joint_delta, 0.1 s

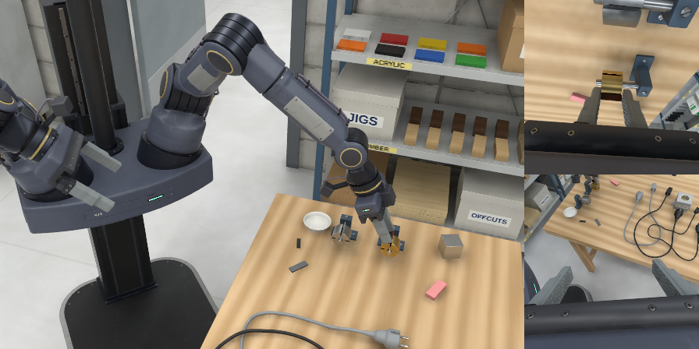R joints -20 3 -11 115 32 45 96, 412 -72 308, 28 68 -67, 94 -35 4, 110. L joints -14 53 -61 90 42 24 169, 546 469 79, 31 31 -90, -71 70 0, 29. Torso joints 513. Camera 1224 -185 904, -71 37 -60, 45 89 0

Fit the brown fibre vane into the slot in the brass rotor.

R500500500501500500500500 L498506496502517497484471
